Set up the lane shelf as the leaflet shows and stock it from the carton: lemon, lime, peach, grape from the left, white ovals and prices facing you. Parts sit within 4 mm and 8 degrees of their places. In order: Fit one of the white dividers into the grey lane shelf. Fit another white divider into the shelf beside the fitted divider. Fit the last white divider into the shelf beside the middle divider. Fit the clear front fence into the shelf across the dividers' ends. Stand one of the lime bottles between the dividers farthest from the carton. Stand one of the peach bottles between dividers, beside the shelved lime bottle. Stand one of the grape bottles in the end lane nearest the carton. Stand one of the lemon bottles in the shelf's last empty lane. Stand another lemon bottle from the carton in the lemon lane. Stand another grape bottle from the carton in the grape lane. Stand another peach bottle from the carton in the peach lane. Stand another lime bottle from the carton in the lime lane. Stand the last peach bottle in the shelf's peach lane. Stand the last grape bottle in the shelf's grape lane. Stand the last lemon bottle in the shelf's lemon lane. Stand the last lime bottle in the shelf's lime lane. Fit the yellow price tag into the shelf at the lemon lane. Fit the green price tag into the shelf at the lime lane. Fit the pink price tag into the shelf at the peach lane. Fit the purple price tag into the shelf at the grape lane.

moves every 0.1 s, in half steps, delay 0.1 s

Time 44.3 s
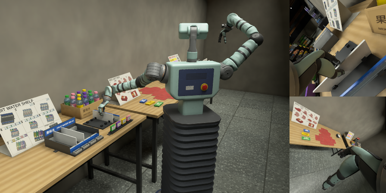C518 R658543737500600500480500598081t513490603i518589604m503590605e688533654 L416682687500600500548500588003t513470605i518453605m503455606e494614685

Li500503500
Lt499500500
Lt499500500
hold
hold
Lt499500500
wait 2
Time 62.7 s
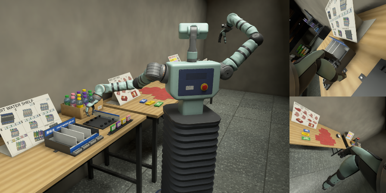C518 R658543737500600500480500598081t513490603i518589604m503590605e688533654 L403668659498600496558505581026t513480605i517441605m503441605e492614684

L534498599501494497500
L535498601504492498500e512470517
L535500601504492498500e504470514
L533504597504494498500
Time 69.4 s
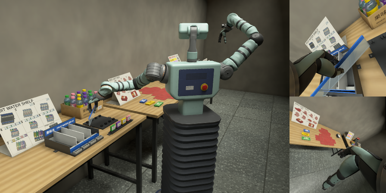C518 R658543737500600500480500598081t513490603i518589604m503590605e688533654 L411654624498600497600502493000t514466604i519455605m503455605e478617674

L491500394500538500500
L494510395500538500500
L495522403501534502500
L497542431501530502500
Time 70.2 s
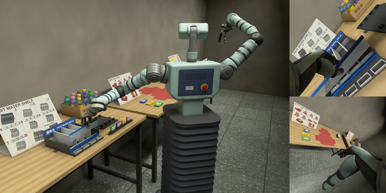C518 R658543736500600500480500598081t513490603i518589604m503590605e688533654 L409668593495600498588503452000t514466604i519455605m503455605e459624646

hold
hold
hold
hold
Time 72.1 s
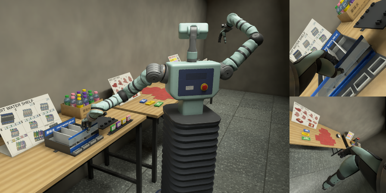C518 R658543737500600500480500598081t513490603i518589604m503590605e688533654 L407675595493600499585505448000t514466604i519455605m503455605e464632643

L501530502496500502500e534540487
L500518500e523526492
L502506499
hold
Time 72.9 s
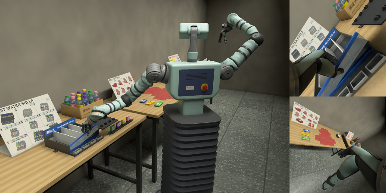C518 R658543737500600500480500598081t513490603i518589604m503590605e688533654 L408679595492600498585505448000t514466604i519455605m503455605e468637642

L499474498e506506495
L499470498
L499470498
L501472497
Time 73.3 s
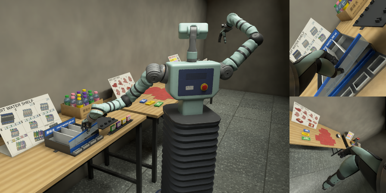C518 R658543736500600500480500598081t513490603i518589604m503590605e688533654 L407674595493600497585505448000t514466604i519455605m503455605e468636641

L501482497
hold
L500496500
hold
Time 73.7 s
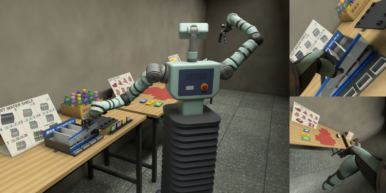C518 R658543737500600500480500598081t513490603i518589604m503590605e688533654 L407672595493600498585505448000t514466604i519455605m503455605e467635642

hold
L500494500495500504500
L501492502490500507500
L503492503490500507500
L503494503493500508500
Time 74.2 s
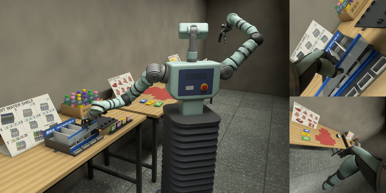C518 R658543736500600500480500598081t513490603i518589604m503590605e688533654 L407671595490599494585505448000t514466604i519455605m503455605e469636643

L503494501494500505500
hold
L499498498
L499498498
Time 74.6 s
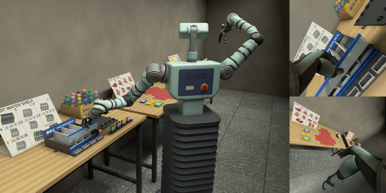C518 R658543737500600500480500598081t513490603i518589604m503590605e688533654 L407670595487599489585506448000t514466604i519455605m503455605e471638644

hold
hold
L503504497504500500500
L502512495
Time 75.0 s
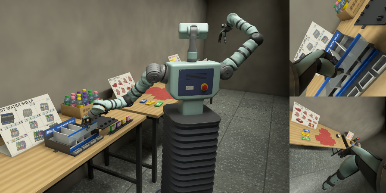C518 R658543737500600500480500598081t513490603i518589604m503590605e688533654 L407671595487599491585506448000t514466604i519455605m503455605e471638644

L500514496502500499500
L502512499
L502512499
L502516499
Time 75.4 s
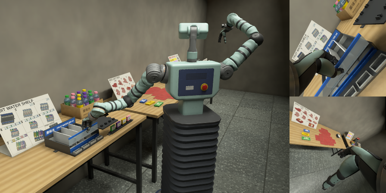C518 R658543737500600500480500598081t513490603i518589604m503590605e688533654 L407675595487599491585507448000t514466604i519455605m503455605e472639642

L500524500498500501500
L500530500e524522489
L500520500498500501500e520518491
hold
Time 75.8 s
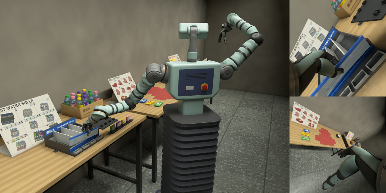C518 R658543737500600500480500598081t513490603i518589604m503590605e688533654 L407680595487599490585506448000t514466604i519455605m503455605e476643641

hold
hold
hold
hold
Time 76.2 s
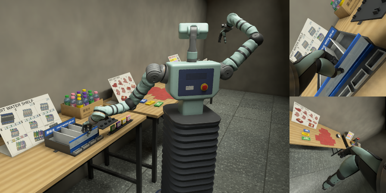C518 R658543736500600500480500598081t513490603i518589604m503590605e688533654 L407680595487599490585506448000t514466604i519455605m503455605e476643640

L500500500502500499500
L499506498504502498500e507510486
L499508498e513516481
L500508500e513514485
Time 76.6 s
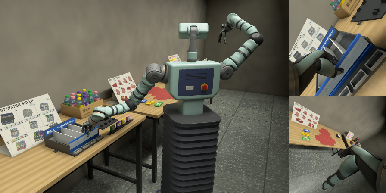C518 R658543737500600500480500598081t513490603i518589604m503590605e688533654 L407682595488599492585506447000t514466604i519455605m503455605e477644639

L500510500
L502516499500500500500
L502514499
L500510500
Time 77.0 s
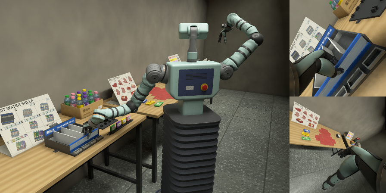C518 R658543737500600500480500598081t513490603i518589604m503590605e688533654 L407685595488599492585506447000t514466604i519455605m503455605e479647636

L500506500
hold
hold
hold
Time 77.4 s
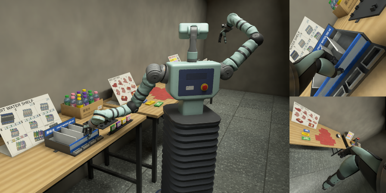C518 R658543737500600500480500598081t513490603i518589604m503590605e688533654 L407686595488599492585506447000t514466604i519455605m503455605e480647636

L500498500t501488496i499507497m500504498
L500496500t500496499i500503499m500501499
Lt500501500i500499500m500499500
L499496498t500501500i500499500m500499500
L500494500t500502500i500498500m500498500
L502492499t500502500i500498500m500498500
L502478499t500506500i500494500m500494500
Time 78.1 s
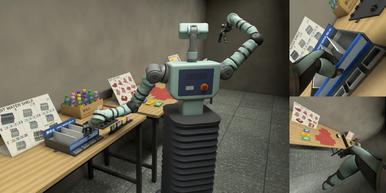C518 R658543737500600500480500598081t513490603i518589604m503590605e688533654 L407686595488599492585506447004t514469605i519452606m502453605e480647636

L500458500t500511500i499489500m500489500
L497434499501500497500t499510500m501490500
L499414498502500495500i499494500e451460518
L499402498506500493500e437444520
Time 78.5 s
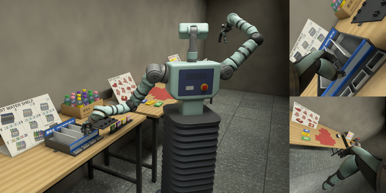C518 R658543737500600500480500598081t513490603i518589604m503590605e688533654 L407675595489599492585505447023t513478605i518442606m503443605e473642639

L497396499507500490500e429430517
L497394499506502489500
L499396498506502489500
L501412497507500490500
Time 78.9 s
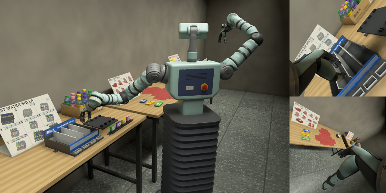C518 R658543737500600500480500598081t513490603i518589604m503590605e688533654 L407652595495600496585502447026t513480604i518441606m503441605e458625643

L501434497507500490500
L499462498
L499486498501500497500
hold
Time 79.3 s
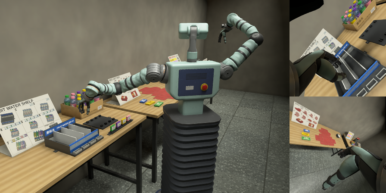C518 R658543737500600500480500598081t513490603i518589604m503590605e688533654 L407641595500600500585500447026t513480605i518441606m503441605e453616644

hold
B500501499
B503507495
B507518486
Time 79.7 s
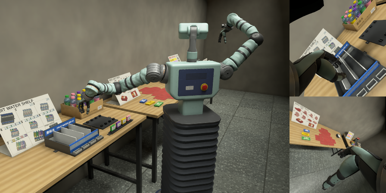C518 R658543736499600500481500598081t513490603i518589604m503590605e687533654 L406641596500600500584500446026t513480605i518441606m503441605e452616645

B512531477
B516542469
B519549463
B521554460
